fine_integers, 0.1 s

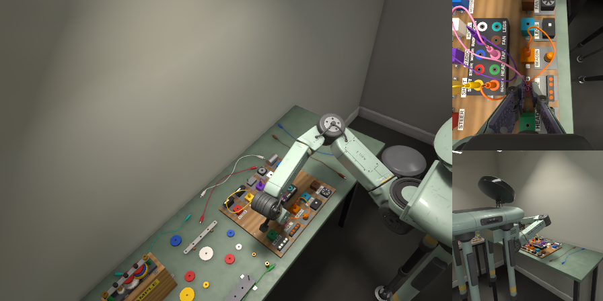R 558 192 68, 0 -42 -91, -100 1 -1, 12. Base. Camera 208 680 1129, 53 -42 -73, -72 -68 -14
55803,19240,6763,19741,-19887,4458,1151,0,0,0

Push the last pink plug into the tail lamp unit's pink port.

55802,19240,6563,19739,-19857,4371,2169,-6,0,2
